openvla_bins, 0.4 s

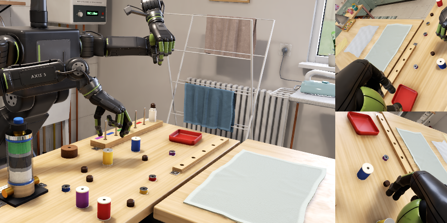R -173 64 1190, -6 96 26, 99 2 16, 51, tips 15 14 124, 24 79 126, 7 80 125, -10 40 66, -21 40 59. L -36 -185 1402, -7 96 26, -50 -26 83, 8, tips 15 -30 125, 16 -64 126, 6 -43 74, -10 -40 66, -21 -39 59. Base. Camera 476, 6 -96 -26

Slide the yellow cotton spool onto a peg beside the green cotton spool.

124 147 105 127 128 128 134 128 128 128 128 128 128 128 128 128 128 128 128 128 128 128 128 128 128 128 128 128 23 128 128 128 128 128 128 128 128 128 128 128 128 128 128 128 128 128 128
